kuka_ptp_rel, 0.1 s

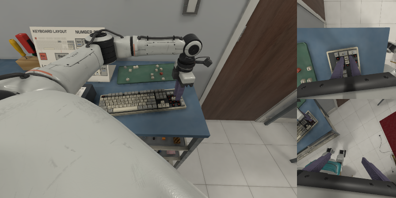R joints 160 40 -116 100 -36 106 -125, 314 -200 1265, 0 0 -100, 0 -100 0, 128. L joints 82 36 -85 82 83 -89 3, 535 211 896, 0 0 -100, -67 -74 0, 22. Torso joints 371. Base. Head 41 49. Camera 129 52 1337, 50 44 -75, 66 -75 0

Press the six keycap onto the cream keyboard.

L: PTP_REL {A1 0.05, A2 -0.09, A3 0.04, A4 -0.21, A5 0.03, A6 -0.05, A7 -0.12}
L: GRIP(6.5)
